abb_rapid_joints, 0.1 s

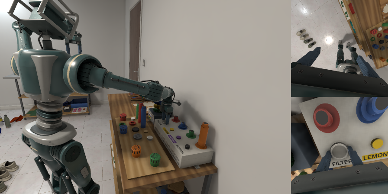R joints 63 64 -77 71 83 -74 54, 476 -487 92, 0 0 -100, -73 -68 0, 50. L joints -24 134 58 105 135 -99 50, 353 221 504, 0 0 -100, 0 -100 0, 110. Torso joints 492. Base. Camera -439 -755 583, 86 40 -32, 44 -90 5
T_ROB_R: MoveAbsJ [62.6,64.4,-77.4,71.3,82.7,-74.5,53.8], vmax, fine, tool0;
T_ROB_R: g_MoveTo 50.1;
T_ROB_L: MoveAbsJ [-24.4,134.4,57.9,105.3,135.3,-98.7,50.3], vmax, fine, tool0;
T_ROB_L: g_MoveTo 110.0;
Set_torso [492.5];
Set_base [0.0,0.0,0.0];

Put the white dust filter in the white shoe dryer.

T_ROB_R: g_MoveTo 64.8;
